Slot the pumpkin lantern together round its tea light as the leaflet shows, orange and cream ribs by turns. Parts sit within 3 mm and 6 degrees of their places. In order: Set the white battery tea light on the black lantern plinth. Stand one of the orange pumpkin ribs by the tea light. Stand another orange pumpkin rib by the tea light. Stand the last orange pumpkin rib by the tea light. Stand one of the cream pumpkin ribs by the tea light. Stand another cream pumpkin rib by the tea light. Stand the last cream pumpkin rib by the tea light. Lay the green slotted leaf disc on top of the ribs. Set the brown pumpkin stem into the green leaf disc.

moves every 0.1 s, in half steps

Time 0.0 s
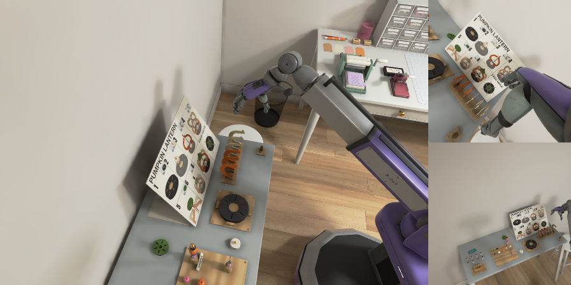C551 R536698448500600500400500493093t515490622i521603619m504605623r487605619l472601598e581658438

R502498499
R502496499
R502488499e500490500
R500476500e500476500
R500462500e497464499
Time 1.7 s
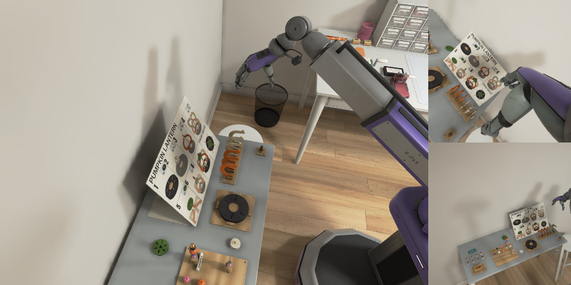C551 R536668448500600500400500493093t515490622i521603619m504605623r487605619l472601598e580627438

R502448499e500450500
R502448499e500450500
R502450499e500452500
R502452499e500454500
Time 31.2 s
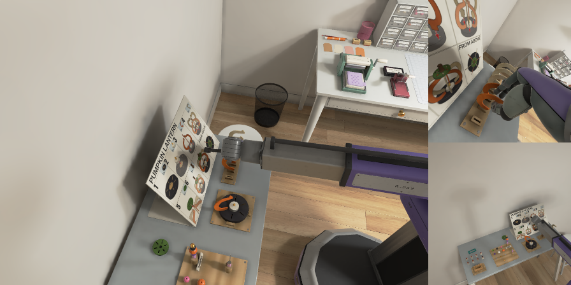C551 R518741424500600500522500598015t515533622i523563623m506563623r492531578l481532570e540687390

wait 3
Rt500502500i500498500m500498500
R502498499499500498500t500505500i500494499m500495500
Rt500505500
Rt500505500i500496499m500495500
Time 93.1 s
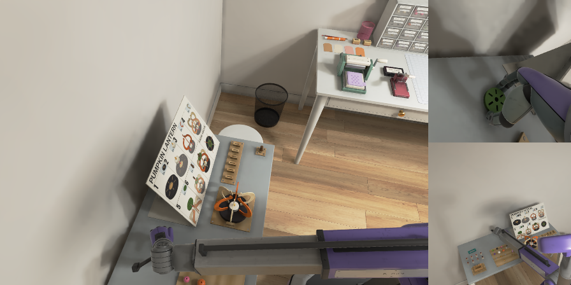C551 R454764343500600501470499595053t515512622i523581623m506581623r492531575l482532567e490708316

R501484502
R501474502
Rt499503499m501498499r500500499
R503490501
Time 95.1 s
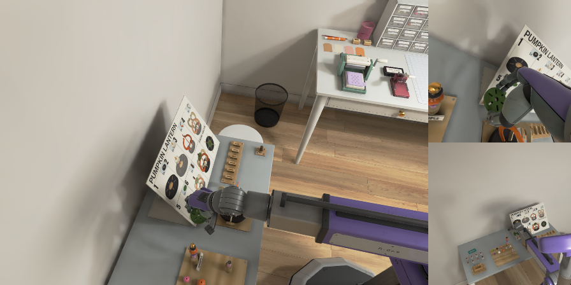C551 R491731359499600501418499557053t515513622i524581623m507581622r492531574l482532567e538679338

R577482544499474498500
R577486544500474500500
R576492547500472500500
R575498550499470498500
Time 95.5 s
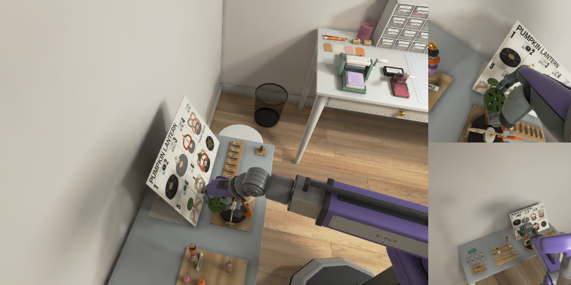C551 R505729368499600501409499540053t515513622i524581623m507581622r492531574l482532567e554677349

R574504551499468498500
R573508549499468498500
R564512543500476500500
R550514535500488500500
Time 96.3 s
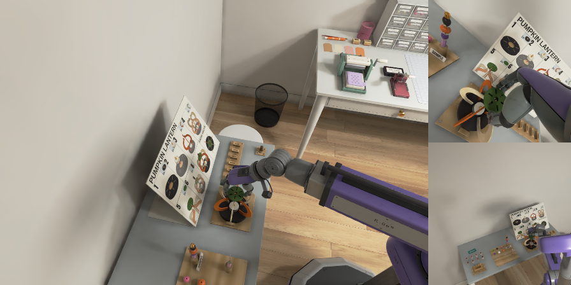C551 R521732379500600500403500522053t515513622i524581623m507581622r492531574l482532567e570679363

hold
Rt501502500i500498500m499497500
hold
R501500502499500498500
R499504503498500497500
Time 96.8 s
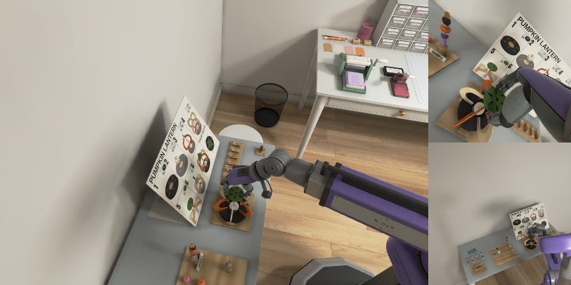C551 R521732380500600500403500522053t515512622i524581623m506580623r492531574l482532567e570679363

R499504503
R501506502
R503506501
R502508499
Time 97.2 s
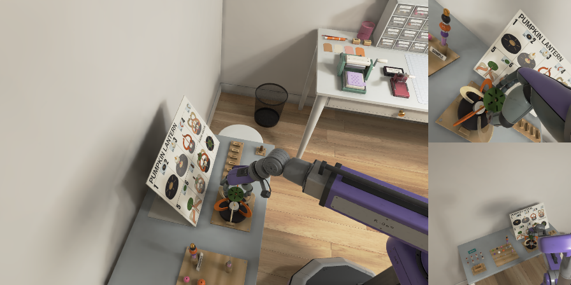C551 R521733380501600499403501522053t515512622i524581623m506580623r492531574l482532567e569680364

hold
hold
Rt499503499
hold
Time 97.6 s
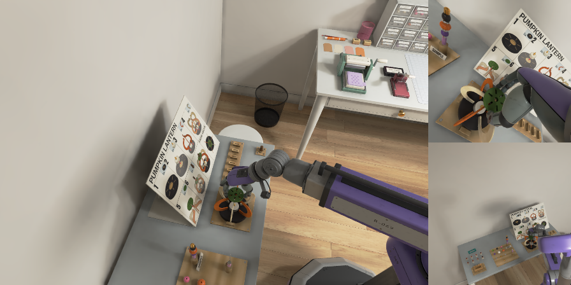C551 R521734380501600499403501522053t515512622i524581623m506580623r492531574l482532567e569680364

hold
hold
hold
R500500500
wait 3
R500502500
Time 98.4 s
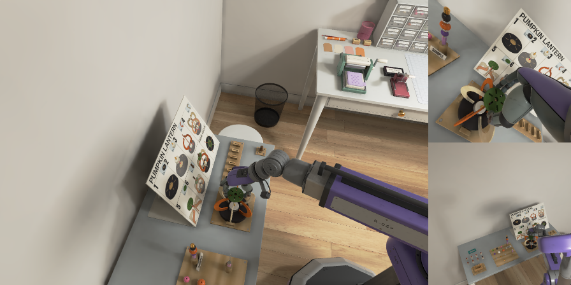C551 R521734380501600499403501522053t515513622i524581623m506580623r492531574l482532567e569680364

R500506500
R500508500
R502506499
hold
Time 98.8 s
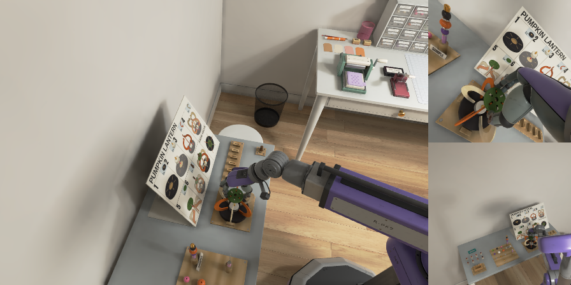C551 R521736380501600499403501522053t515513622i524581623m506580623r492531574l482532567e569682364

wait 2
R500500500t500501500i500499500m500499500
R500502500t500499500i500499500m500499500r500499500
Ri500501500m500501500r500499500
Rt500499500r500501500
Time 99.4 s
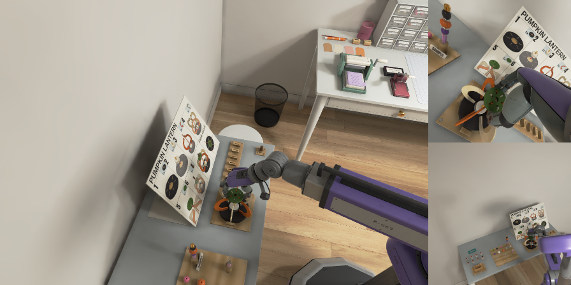C551 R521736380501600499403501522055t515512622i524581623m506581623r492530575l482532567e569682364

Rt500499500i500502500m500502500r500501500
R500498500t500499500i500502500
R500490500t500495500i500505500m500505500
R500482500t500496500i500505500m500505500r500500501l500500502
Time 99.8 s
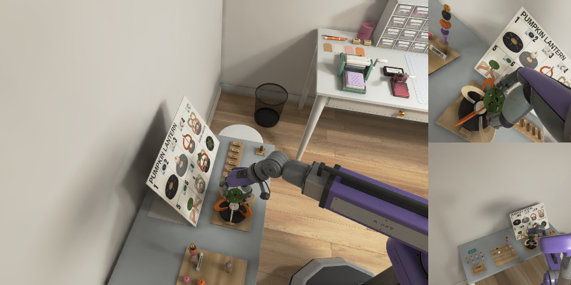C551 R520735380501600499403501522062t515508622i524585623m506585623r492531575l482532567e569682364

R503470501i500504500r499500502
R503464501l500501502
R502474499l500501502
R500488500r500500501
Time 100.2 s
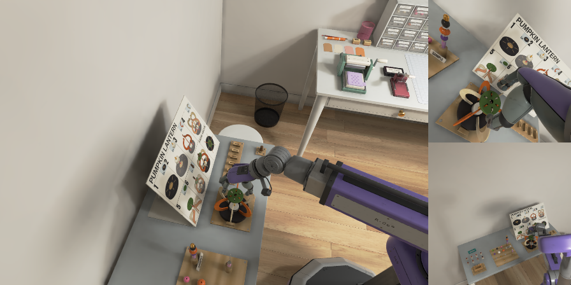C551 R521730380501600499403501522066t515507622i524588623m506587623r491531578l482532569e569677364

hold
Rl500500501
Rl500500501
R508504514500506500500t500504500i500496500m500497500
R520510540500516500500t500507500i500493500m500493500
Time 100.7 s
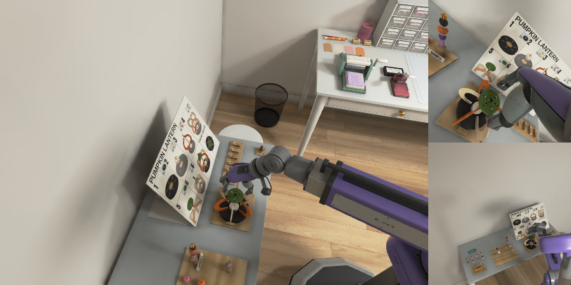C551 R521730381501600499403501525062t515509622i524586623m506586623r491531578l482532570e569677364

R532516567500526500500t500510500i500490500m500490500
R540522588501530502500t500510500i500490500m501489500
R545526597501530502500i500489500m501489500
R548528600501528502500t500505500i500489500
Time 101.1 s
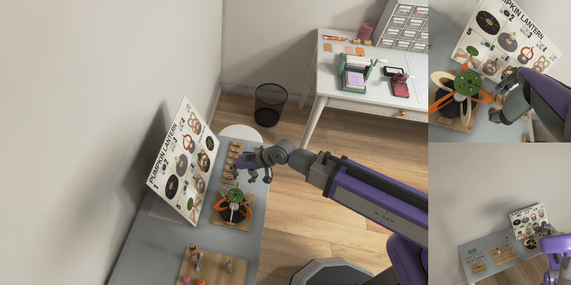C551 R529735399500600499410501543038t515519622i524573623m507572623r491531578l482532570e574681373

R547528598502526499500t500505500i500494500m500495500
R548530600502524499500t500505500i500496500m500496500
R548530600502524499500t500503500
R548530597502524499500t500505500
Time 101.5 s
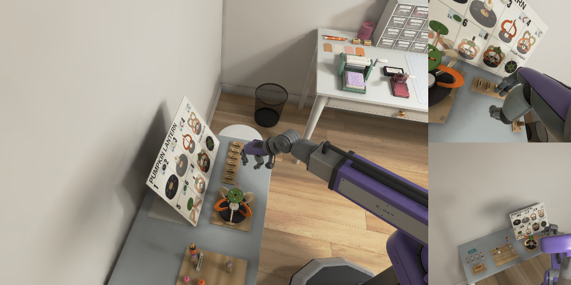C551 R538741418500600498418501557028t515524622i524567623m507567623r491531578l482532570e579686386

R548530597503524501500t500504499i500498499m500498499r500500499
R549532599503524501500t501510497i499495499m499495498r500499497l501500498
R549532599502526499500t500501500i500501500m499500500r500500499l501500501
R548534597503530498500t500499501m500502501
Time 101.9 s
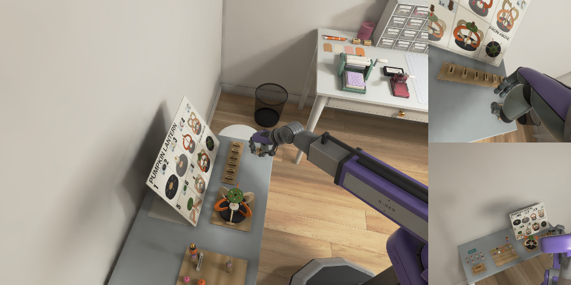C551 R547747437500600499429501570020t515530621i523565623m506565622r491531577l482532569e584691400

R545532592503526498500r500501501l500500502
R540530581
R530522559502506499500
R515512528
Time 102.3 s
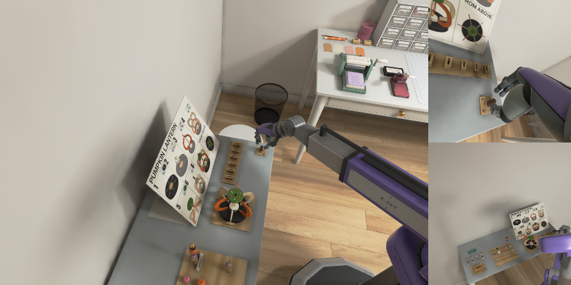C551 R554753452500600499436500577024t515528622i524567623m506567623r491532579l482532571e588697412

R504502507
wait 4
R499498498
hold
hold
hold
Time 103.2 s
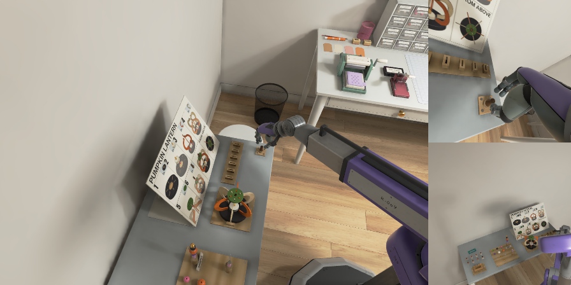C551 R554753452500600500436500577024t515528622i524567623m506567623r491532579l482532571e588697412

R501510494505500504500
R502522492510500508500
R502526492
R500524496
